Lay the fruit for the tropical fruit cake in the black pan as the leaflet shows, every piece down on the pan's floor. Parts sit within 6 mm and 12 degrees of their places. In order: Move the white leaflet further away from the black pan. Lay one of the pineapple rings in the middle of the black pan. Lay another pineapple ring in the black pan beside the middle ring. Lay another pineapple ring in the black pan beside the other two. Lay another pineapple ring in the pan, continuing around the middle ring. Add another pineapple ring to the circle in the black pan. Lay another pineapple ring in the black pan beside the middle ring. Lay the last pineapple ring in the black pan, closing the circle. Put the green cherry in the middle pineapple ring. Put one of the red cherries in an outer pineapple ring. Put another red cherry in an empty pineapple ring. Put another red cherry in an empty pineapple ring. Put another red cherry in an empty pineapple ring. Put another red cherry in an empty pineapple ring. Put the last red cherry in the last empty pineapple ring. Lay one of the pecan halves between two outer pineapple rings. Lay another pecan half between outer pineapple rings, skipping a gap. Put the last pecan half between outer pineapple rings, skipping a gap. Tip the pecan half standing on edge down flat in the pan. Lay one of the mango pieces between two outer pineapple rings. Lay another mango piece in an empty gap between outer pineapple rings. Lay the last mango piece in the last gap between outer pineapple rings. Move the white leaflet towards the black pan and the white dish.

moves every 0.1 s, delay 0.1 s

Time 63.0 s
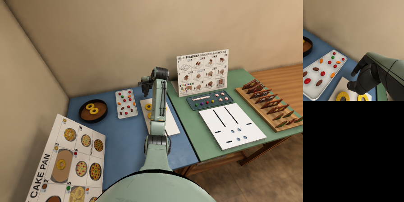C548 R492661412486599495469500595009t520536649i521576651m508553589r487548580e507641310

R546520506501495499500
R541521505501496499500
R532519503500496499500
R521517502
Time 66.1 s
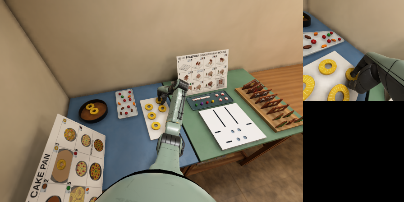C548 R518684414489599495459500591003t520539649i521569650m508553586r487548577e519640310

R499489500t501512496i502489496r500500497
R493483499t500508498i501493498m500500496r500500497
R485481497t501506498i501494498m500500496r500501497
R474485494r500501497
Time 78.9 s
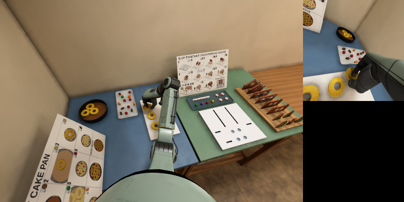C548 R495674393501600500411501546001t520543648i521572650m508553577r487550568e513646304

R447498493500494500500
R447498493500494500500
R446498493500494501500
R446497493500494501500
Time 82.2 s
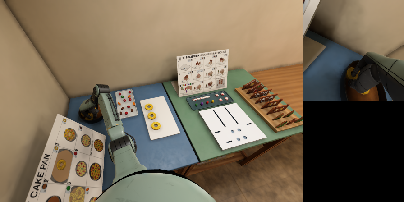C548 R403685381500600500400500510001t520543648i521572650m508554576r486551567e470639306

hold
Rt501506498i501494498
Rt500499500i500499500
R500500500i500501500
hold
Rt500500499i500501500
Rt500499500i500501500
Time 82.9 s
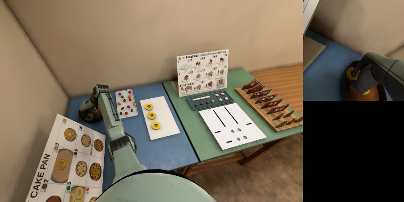C548 R403685381500600500400500510004t519540649i521573650m508554576r486551567e470639306

Rt500497500i499503500
hold
Ri499503500
hold
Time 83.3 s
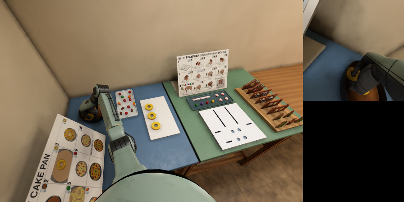C548 R403685381500600500400500510007t519538648i521575650m508554576r486551567e470639306

R500497500i499502500
R500491500i500502500
R502484500501499500500i500499500m500498504r500498505
R506478501503498500500t500499500m500499504r501499506
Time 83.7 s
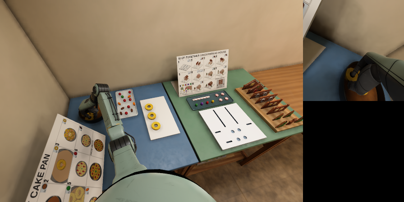C548 R403684381500600500400500510009t519537648i520578650m508554576r486551567e470639306

R516477502505497499500m500499509r501500507
R528480504507496499500m500501506r500499507
R538486507507496499500m500500503
R545493508506496499500m499500503r500499504
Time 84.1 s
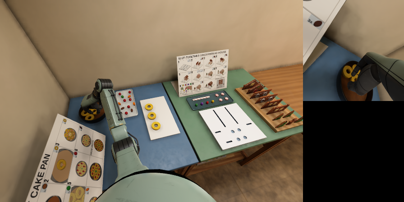C548 R412673383501600510400500504009t519537648i521577650m508553584r486549577e473641306

R549498510504497499500
R550502511502498499500m500500503
R550503511502499499500m500500503
R550504511502499499500
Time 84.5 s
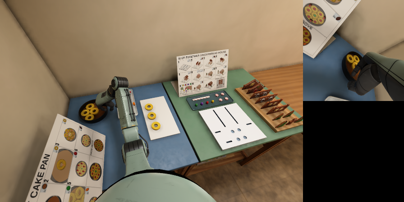C548 R433672387501599516400501501009t519537648i521576650m508553587r487549579e483644305

R549504511502499499500
R549503512502499499500
R549502512502498500500
R550500512503498500500
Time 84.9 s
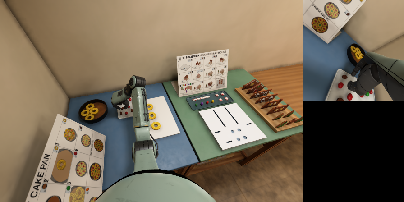C548 R456674392501598520400501499009t519537648i521576650m508552589r487549579e493645306

R549499512504499500500
R549499512504499500500
R549499512505498500500
R549498512506498500500
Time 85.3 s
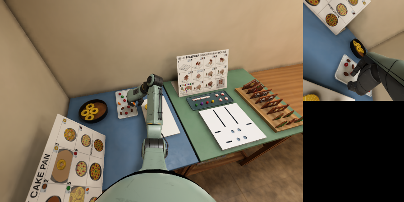C548 R475674397499597525400500497009t519537648i521576650m508552589r487549579e503644307

R546499511505498500500
R540500510505498500500
R532503508504499500500
R523506506503499500500
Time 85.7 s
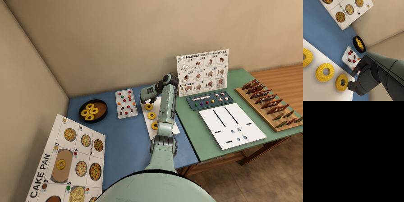C548 R497673402497594534400500493009t519537648i521576650m508552589r487549579e512642309

R513505504
R505502501
hold
hold
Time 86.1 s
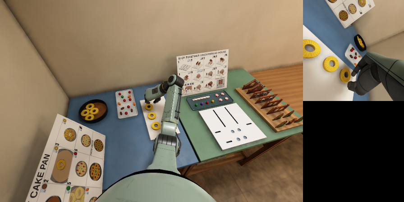C548 R502675404497593535400500492009t519537648i521576650m508552589r487549579e516641310

hold
hold
R499506500t500498500i500502500
R499511500
R499512499i500501500
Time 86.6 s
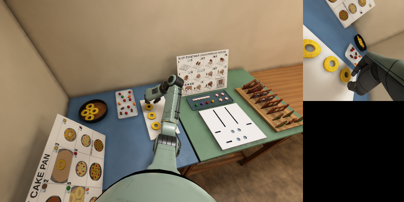C548 R502675404497593536400500492009t519536648i521576650m508552589r487549579e516641309

R499511499
R500512499
R500512500
R500510500
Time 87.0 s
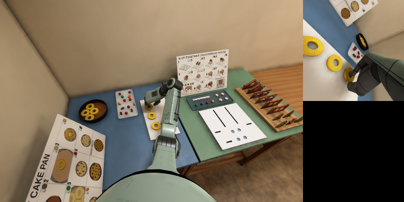C548 R501681404497594535400500492011t519535648i521578650m508553589r487549579e515642308

R500507500
hold
R500502500
hold
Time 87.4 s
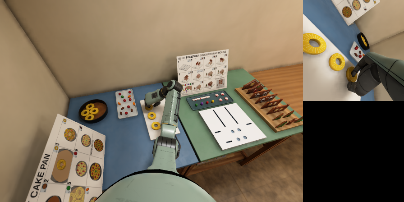C548 R501684404497593536400500492011t519535648i521577650m508553589r487549579e515642308

hold
Rt500503500i500497500
Rt500505500i500495500
hold
Rt500504500i501494500
Rt500504500i501493499
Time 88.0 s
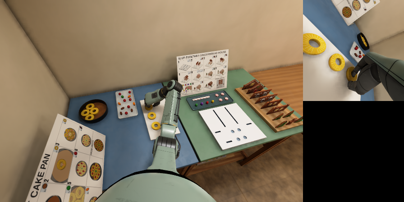C548 R501684404497593536400500492006t519539648i521576651m508553589r487549579e515642308

Ri501492499
Rt500501500i501494499
Rt501505498i502490497m500500498r500500499
Rt501510496i502485495m500500496r500500496
Rt501512496i502484495
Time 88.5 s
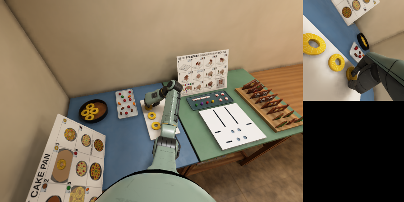C548 R501684404497593536400499492003t519541649i521573651m508553589r487549579e515642308

R501499500m500500496r500500496
R501494500m500500496r500500497
R498487500500498500500t501510497i502489496m500500496r500500497
R493481499500496500500t501506499i501493498m500500496r500501497
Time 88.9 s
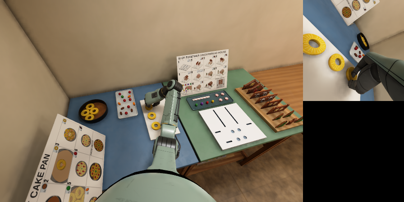C548 R501683403497593535400500492002t519541648i521571651m508553584r487549574e515642308

R484481497500494499500t501505499i501495498m500500496r500501497
R473487495500491500500r500501497
R463492494500489500500r500501498
R457495493500488500500
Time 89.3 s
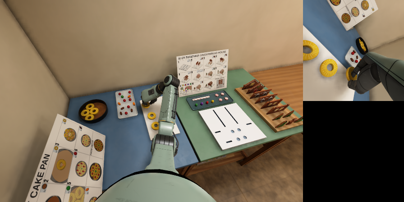C548 R494676402494593535402500482003t520540649i521571650m508553579r487550570e513641310

R453496492500488500500
R452496492500487500500t501507498
R452496492499487500500t501506498r500500501
R451497492499487501500t501507498
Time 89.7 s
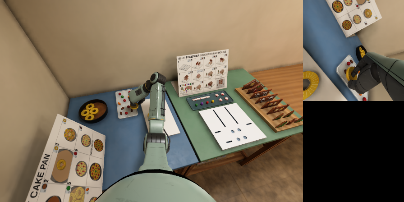C548 R474674399488593534407501464003t520540648i521571650m508553578r487551569e504640312

R451497492500486501500t501508498i501492498r500500499
R451497491500486501500t501509498i501491498m500501498
R451497491500486500500t501510497i501490497r500501498
R452496492500486500500t501511497i502488497
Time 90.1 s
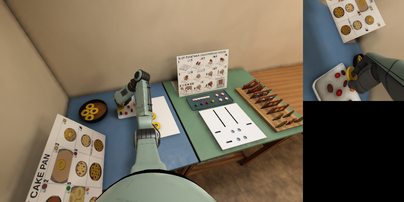C548 R451673395481593530416500445002t520541648i521572650m508553578r487551569e494636316

R452497492500486501500t501513496i502487496m500500499
R452497492500486501500
R455499493500487500500
R460501494500488500500
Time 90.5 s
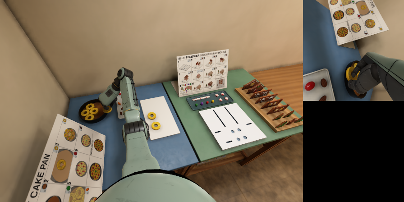C548 R429672392475593525430500428002t519541648i521571651m508554576r486552568e482629320

R469504495500491501500
R480508496500494501500
R490508498500497500500
hold
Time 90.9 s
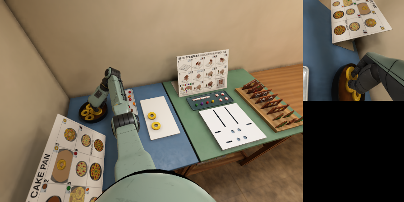C548 R415674389471593521441500419002t519541648i521571651m508554576r486552568e473620324

R500500500t502511497i502490497
Rt501507498i501494498
R500500500t501505499i501495499m500500501
Rr500499501
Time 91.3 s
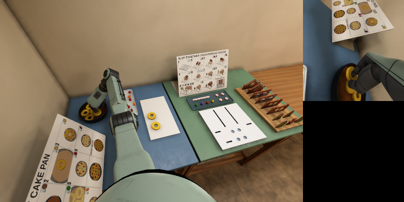C548 R414675389471594521442500419002t520541648i522571651m508554576r486552568e473619324

Rm500500502
Ri500494498r500499502
hold
R501502499
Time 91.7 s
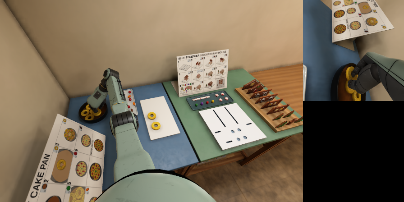C548 R414675389471594521442500419003t520540649i521572651m508554578r487551569e473619324

R503505499
R504508499
R502509499
R501509499
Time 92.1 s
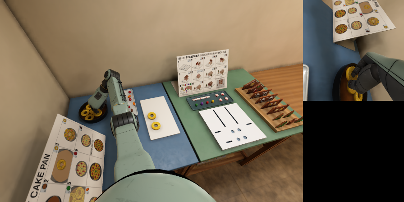C548 R415676389471594521442500419003t520540649i521571651m508554578r487550570e473620324

R501510498
R502512498
R501512499
R499509500
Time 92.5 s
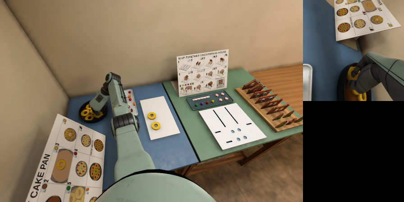C548 R416682388471594521442500419003t520540649i521571651m508554578r487550570e474621323

R498507500
R498505500
hold
hold
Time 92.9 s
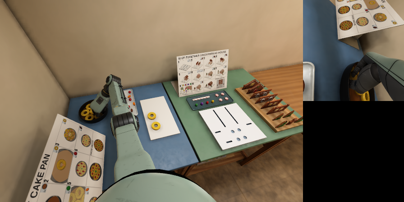C548 R415685388471594521442500419003t520540649i521571651m508554578r487550570e473620324

hold
Rt500503499i500497499
Rt500499500i500499500
Ri500501500
hold
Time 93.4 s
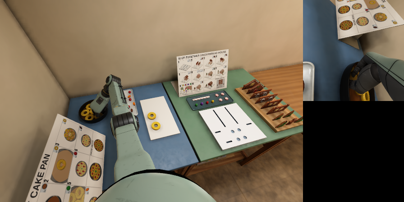C548 R415685388471594521442500419004t519540649i521572651m508554578r487550570e473620324

Rt500499500i500501500
Ri500502500
Rt500496500i499504500
Ri499505500
Rt500498500i499505500
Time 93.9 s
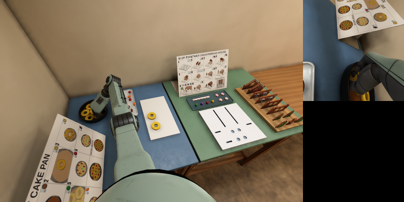C548 R415685388471594521442500419009t519536649i521575651m508554578r487550570e473620324

Rt500501500
R500497500
R500490500500501500500
R502484500500503500500i500499500m500499503r500499503
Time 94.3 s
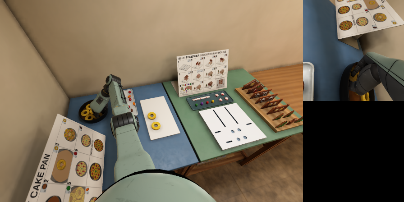C548 R415684388471594521442500419011t519536649i520579651m508554578r487550570e473621323

R506480499499507499500i500498500m500498505r500499506
R511479498498510498500m500500504r500499507
R518481498498513498500m500500503r500499506
R526482498498516498500m500500503
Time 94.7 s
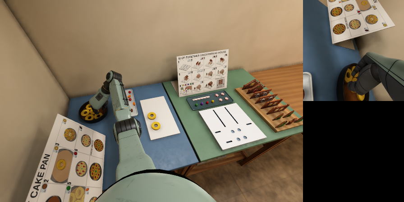C548 R418676388475594522434500425009t519536649i520577651m508552582r487549576e475626320

R532482498497517498500m500500503
R535483497496518498500m500500503r500500501
R536485497496518498500m500500503
R536487498496518498500
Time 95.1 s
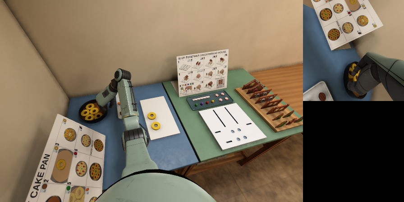C548 R431668387484596524417500444009t519536649i520577651m508552586r487548579e483636314

R535489498496518498500m500500503
R535492498496518498500
R534494498496517498500
R533495498496517499500
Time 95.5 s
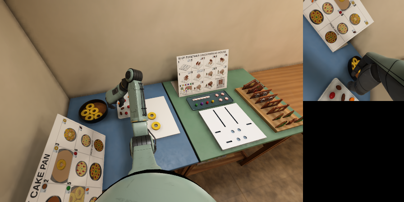C548 R447663385493597522405500469009t519536649i520577651m508552589r487549580e491641310

R533497498496518499500
R533499499496518499500
R532500498496517499500
R532501498496517500500
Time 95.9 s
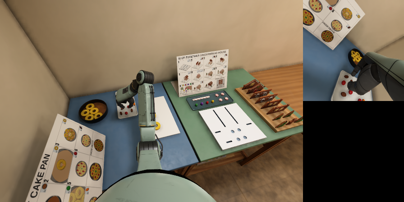C548 R464662384500599516400500500009t519536649i520577651m508552590r487549580e497646305

R532503498496518500500
R532504499497518500500
R531505499497517500500
R532507498496518501500
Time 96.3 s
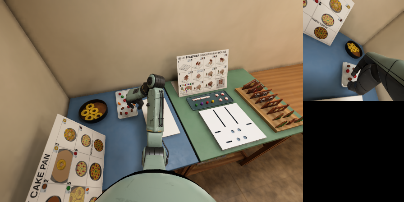C548 R477663383502599511403500524009t519536649i520577651m508552590r487549580e503649301

R532508498496518501500
R532509498497517501500
R532511499497517501500
R531513498497517501500
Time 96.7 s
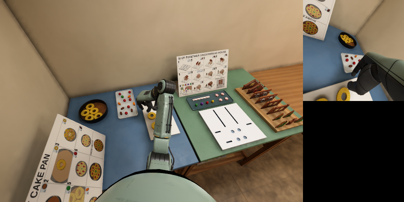C548 R491666382502600505413500549009t519536649i520577651m508552590r487549580e508652295

R528513498498515501500
R522513498498512501500
R516513500499509501500
R509511500499505500500
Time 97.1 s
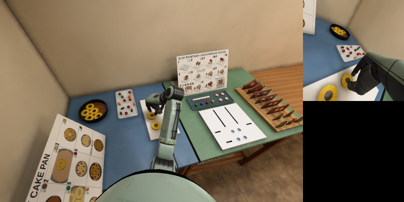C548 R504673381500600500428500569009t519536649i520577651m508552590r487549580e512655290

R503505500500502500500
hold
R500500499
hold
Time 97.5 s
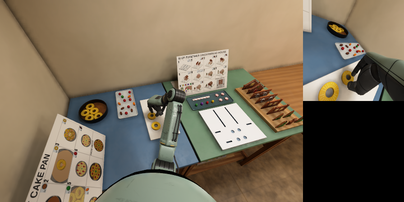C548 R506675381500600500430500572009t519536649i520577651m508552590r487549580e512656288

R500500500
hold
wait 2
R500507500t500498500i500501500
R500515500
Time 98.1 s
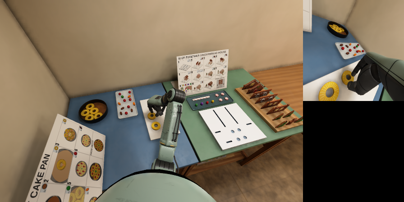C548 R506675381500600500430500571009t519536649i520577651m508552590r487549580e512656288

R500518500
R500517500
R500513500
R500508500
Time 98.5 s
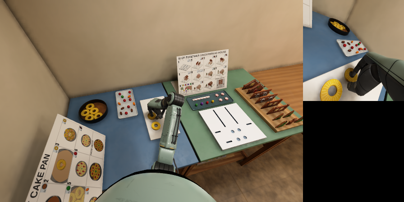C548 R506683381500600499430500571011t519535649i521577651m508552590r487549580e512657286

R500503500
hold
hold
Rt500502500i500497500
Rt501506500i501494500
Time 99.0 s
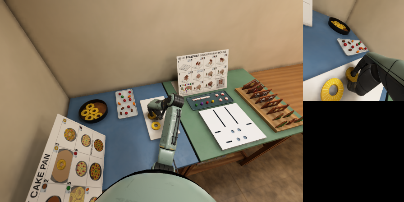C548 R506684381500600500430500571011t519535649i521577651m508552590r487549580e512658285

Ri501493500
Rt500505500i501492499
Rt500505500i501491499
Rt500501500i501495499
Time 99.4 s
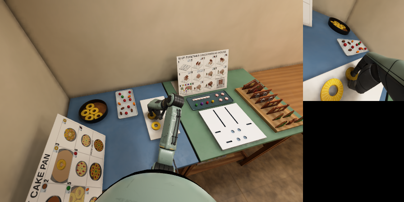C548 R506684381500600500430500571003t520540649i521573651m508552590r487549580e512658285

Rt500505498i501491497m500500498r500500499
Rt501510496i502487495m500499496r500500496
Rt501514495i502486495
R500495500t501513496m500500496r500500496
R499488500m500500496r500500497
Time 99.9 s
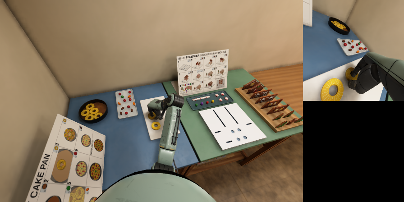C548 R506684381500600500430500571001t520541648i521571650m508552586r487549576e512658285

R493482502m500500496r500500497
R484480504m500500496r500501497
R472484507
R462491509m500500496r500501497
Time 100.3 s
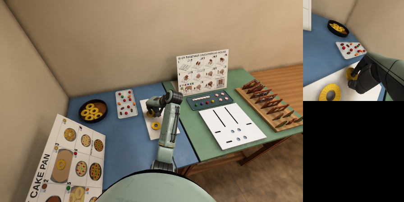C548 R502677382500600500430500571001t520541648i521570650m508552581r487549572e511656288

R454495511
R449495512m500501497r500501497
R447496512
R447497513
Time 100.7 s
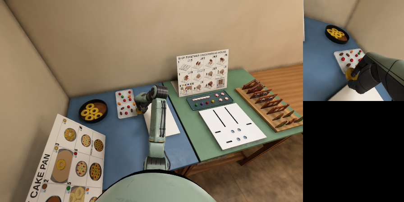C548 R483674387500600499430501571001t520541648i521570650m508552577r487550569e503655292

R447497513m500501499r500501499
R447497512
R447496512
R447497512
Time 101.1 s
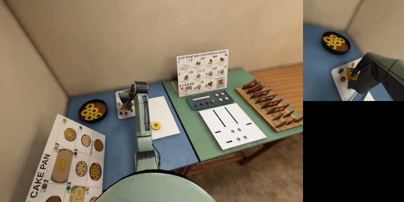C548 R462673392500600499430501571002t520541648i521570650m508554576r487551568e494651297

R447497513
R448496513
R448497513
R448498513
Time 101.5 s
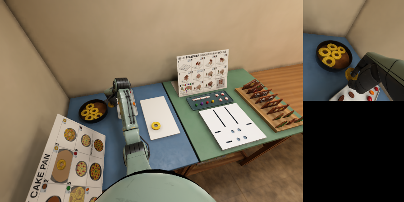C548 R435672398500600499430501571002t520541648i521570650m508554576r487552567e483645304

R452500512
R459502510
R471507507
R482509505
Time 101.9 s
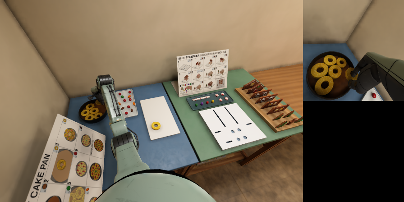C548 R414672403501600499430501571002t520541648i521570650m508554576r487552567e472636310

R492507502
R499502501
hold
hold
